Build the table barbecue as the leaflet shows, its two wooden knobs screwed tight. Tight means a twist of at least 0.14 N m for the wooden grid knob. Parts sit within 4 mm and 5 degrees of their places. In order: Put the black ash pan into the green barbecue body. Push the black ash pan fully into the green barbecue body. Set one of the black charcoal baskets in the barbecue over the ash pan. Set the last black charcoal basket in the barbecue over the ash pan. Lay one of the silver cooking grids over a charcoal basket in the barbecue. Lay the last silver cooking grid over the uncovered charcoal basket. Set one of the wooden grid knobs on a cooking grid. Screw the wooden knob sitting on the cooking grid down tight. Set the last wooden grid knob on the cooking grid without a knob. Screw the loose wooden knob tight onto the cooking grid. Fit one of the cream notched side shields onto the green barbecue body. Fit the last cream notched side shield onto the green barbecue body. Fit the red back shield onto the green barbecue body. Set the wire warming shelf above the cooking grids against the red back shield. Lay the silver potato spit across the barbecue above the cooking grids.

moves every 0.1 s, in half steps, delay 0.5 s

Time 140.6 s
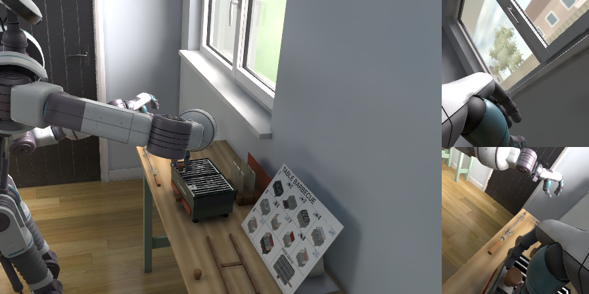C525 R476724677499600500453499588009t503538653i540579655m509556587e474636551 L430719808539569561464572441025t522464653i530420655m506419655e294729719

Rt511505498i493495497
Rt513506498i493494497
Rt513507498i492494497
Rt513508497i493493497
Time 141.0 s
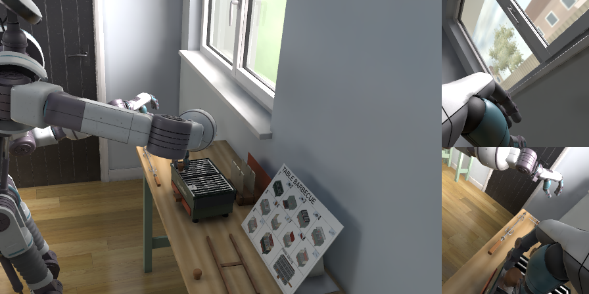C525 R476724677499600500453499588000t505545653i539573655m509556587e474636551 L430719808539569561464572441025t522464653i530420655m506419655e294729719

Rt512510497i494492497
Rt511511497
Rt505499500i498503500
Rt503497499i499506500
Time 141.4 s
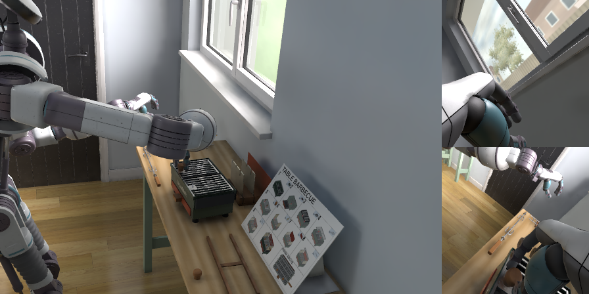C525 R476724677499600500453499588006t510540653i533577655m509556587e474636551 L430720808539569561464572441025t522464653i530420655m506419655e294729719

Rt501497499i500506500
Rt495499499i506503500
Rt487503500i512497500
Rt483508500i516492500
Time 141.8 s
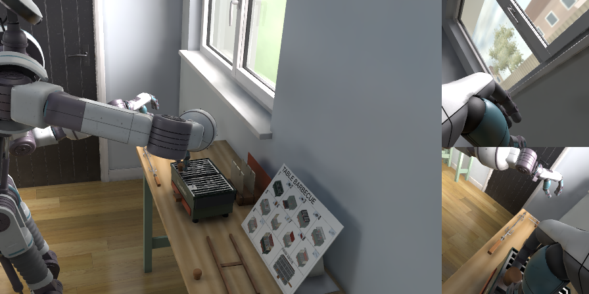C525 R477724677499600500453499588012t518536654i524579654m509556587e474637551 L430719808539569561464572441025t522464653i530420655m506419655e294729719

Rt486510500i513491500
Rt495510500i505491500
R500500500t504510500i498490499
Rt509511500i494489498
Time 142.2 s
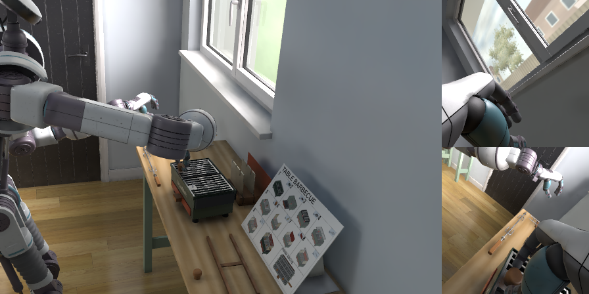C525 R476724677499600500453499588018t519533653i525585654m509556587e474636551 L430719808539569561464572441025t522464653i530420655m506419655e294729719

Rt510506500i495493498
Ri495494498
Rt510504499i495494497
Rt511505499i494494497
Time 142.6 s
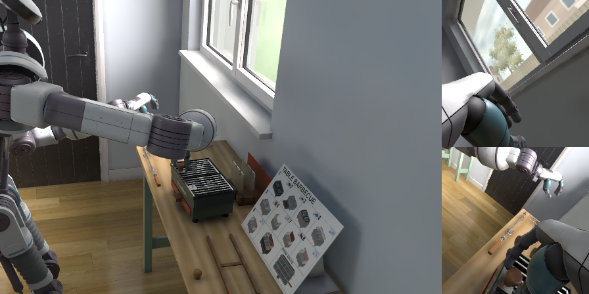C525 R476724677499600500453499588004t502542653i542576655m509556587e474636551 L430719808539569561464572441025t522464653i530420655m506419655e294729719

Rt512505498i493495497
Rt513506498i492494497
Rt514507498i492494497
Rt513509497i493492497
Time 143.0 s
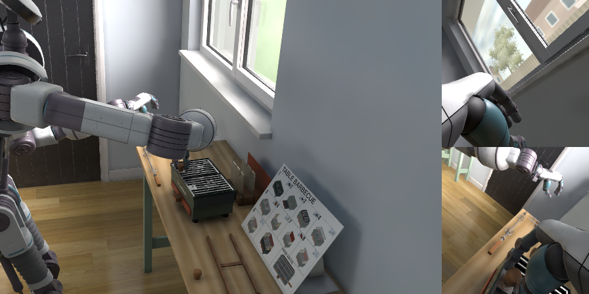C525 R476724677499600500453499588000t506545653i539573655m509556587e474636551 L430719808539569561464572441025t522464653i530420655m506419655e294729719

Rt512510497i495491497
Rt506500500i497502500
Rt503498499i499504500
Rt502496499i500506500
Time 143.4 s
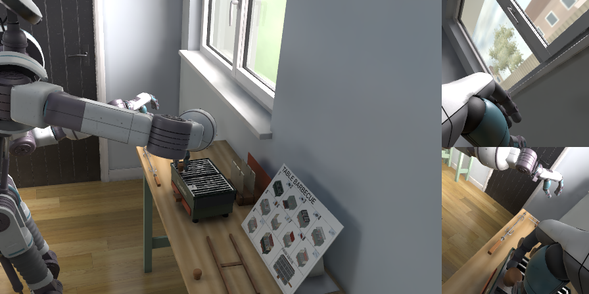C525 R477724677499600500453499588007t511539653i532578655m509556587e474636551 L430720808539569561464572441025t522464653i530420655m506419655e294729719

Rt498498500i503504500
Rt491501500i510500500
Rt484506500i515494500
Rt484510500i515491500
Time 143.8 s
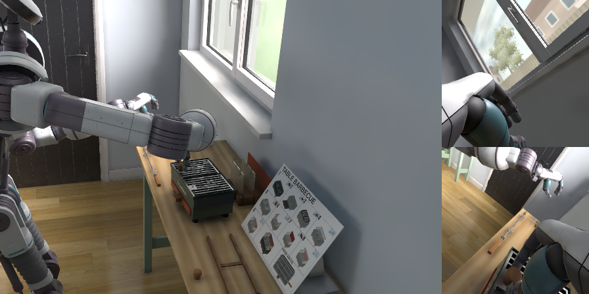C525 R477725677499600500453499588012t519535653i524580654m509556587e474637551 L430719808539569561464572441025t522464653i530420655m506419655e294729719

Rt491510500i508491500
Rt500510500i500491499
Rt508511499i495489498
Rt509510499i494490497
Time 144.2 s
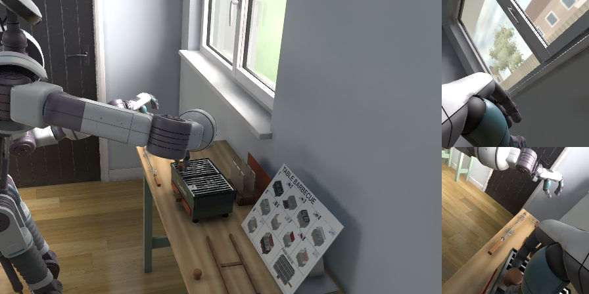C525 R476724677499600500453499588018t517532653i528585654m509556587e474636551 L430719808539569561464572441025t522464653i530420655m506419655e294729719

Rt509505500i495493498
Rt510505500i495494498
Rt511504499i494495497
Rt512505498i493495497
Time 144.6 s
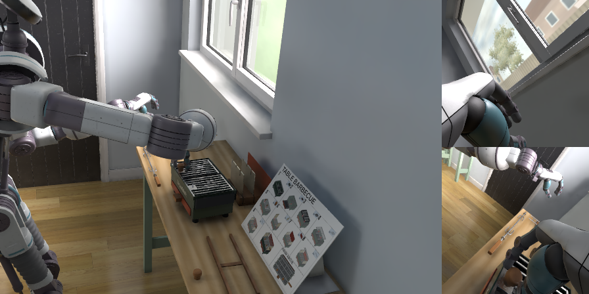C525 R476724677499600500453499588001t503543653i541574654m509556587e474636551 L430719808539569561464572441025t522464653i530420655m506419655e294729719

Rt513506498i493494497
Rt513507498i492493498
Rt513508498i493493498
R499500498t512510497i494492497
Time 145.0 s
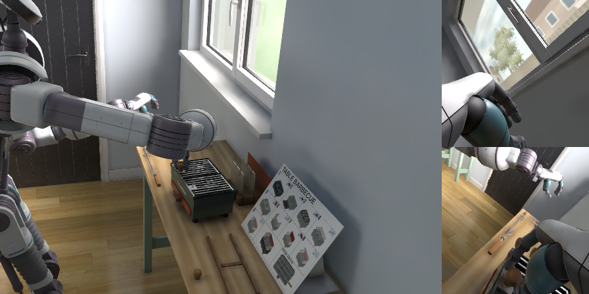C525 R476724677499600500453499588000t506544653i538574655m509556587e474636551 L430719808539569561464572441025t522464653i530420655m506419655e294729719

Rt510511497
Rt504499499i498503500
Rt502496499i499506500
Rt500497499i502505500
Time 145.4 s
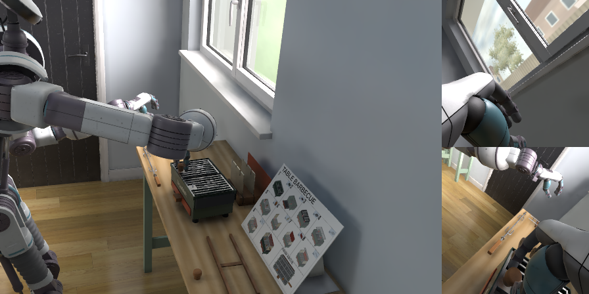C525 R477724677499600500453499588008t512539653i532578655m509556587e474636551 L430720808539569561464572441025t522464653i530420655m506419655e294729719

Rt493499500i507502500
Rt486504500i514497500
Rt483509500i516492500
Rt488510500i511491500
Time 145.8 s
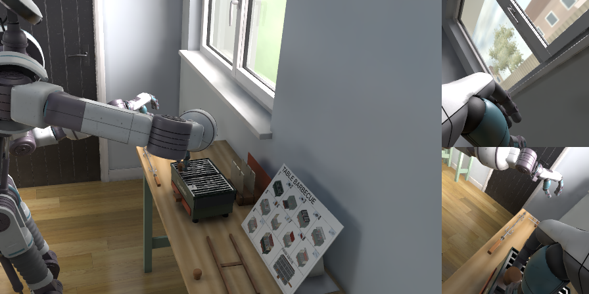C525 R477725677499600501453499588013t520535653i523580654m509556587e474637551 L430719808539569561464572441025t522464653i530420655m506419655e294729719

Rt497510500i503491499
Rt505511500i496490499
Rt509511499i494489497
Rt509506500i495493498
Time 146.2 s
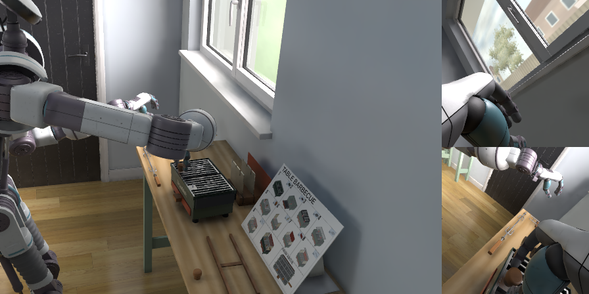C525 R476724677499600500453499588016t513533653i531584655m509556587e474636551 L430719808539569561464572441025t522464653i530420655m506419655e294729719

Rt509505500i495494498
Rt510504500i494494498
Rt511504499i494494498
Rt512505498i493494497
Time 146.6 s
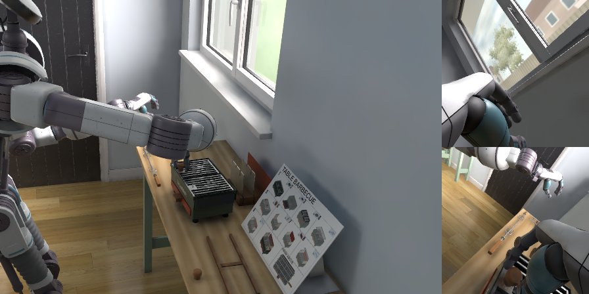C525 R476724677499600500453499588000t504545653i541573654m509556587e474636551 L430719808539569561464572441025t522464653i530420655m506419655e294729719

Rt514506498i493494497
Rt514508498i493493497
Rt513509497i494492497
Rt511510497i495491497
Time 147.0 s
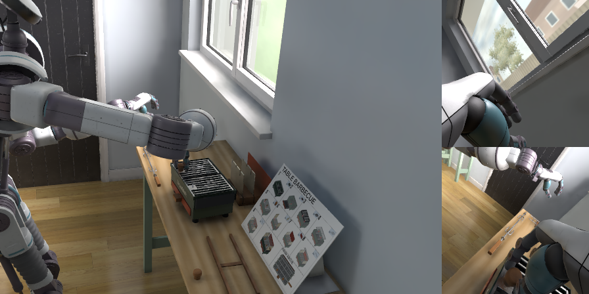C525 R476724677499600500453499588001t506544654i537575655m509556587e474636551 L430719808539569561464572441025t522464653i530420655m506419655e294729719

Rt505499499i497502500
Rt503497499i499505500
R497500499t501497500i500506500
Rt496498500i505503500
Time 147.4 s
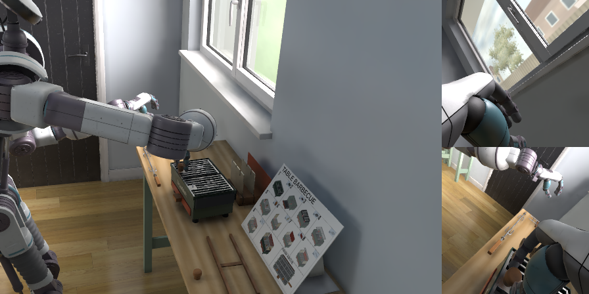C525 R477724677499600500453499588009t512538654i530578655m509556587e474637551 L430720808539569561464572441025t522464653i530420655m506419655e294729719

Rt488502500i511499500
Rt484507500i516493500
Rt485510500i514491500
Rt493510500i507491500
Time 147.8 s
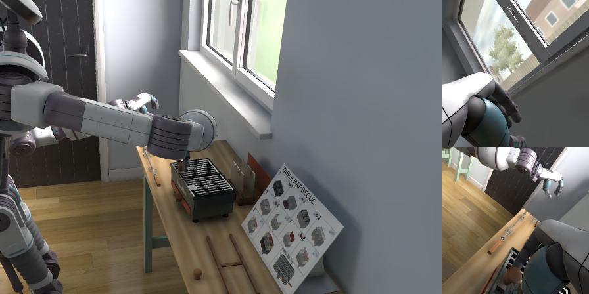C525 R477724677499600500453499588014t520534653i523582655m509556587e474637551 L430719808539569561464572441025t522464653i530420655m506419655e294729719

Rt502511499i499491498
Rt509511499i494489497
Rt510507500i494492498
Rt509505500
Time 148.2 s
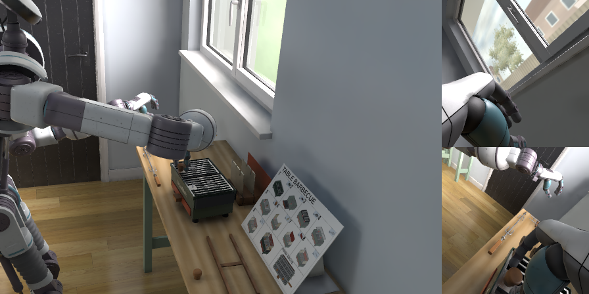C525 R476725677499600500453499588014t509535653i535582655m509556587e474637551 L430719808539569561464572441025t522464653i530420655m506419655e294729719

Rt509505500i495493498
Rt509505499i495493497
Rt510506499i495494497
Rt510506498i495494497
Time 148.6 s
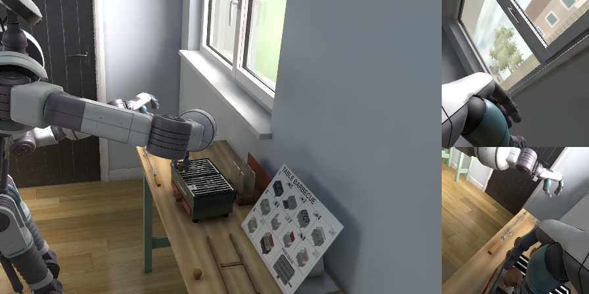C525 R476725677499600500453499588000t504546653i540573654m509556587e474637551 L430719808539569561464572441025t522464653i530420655m506419655e294729719

Rt510507498i495494497
Rt510507498
Ri496493498
Rt502499500i498501500
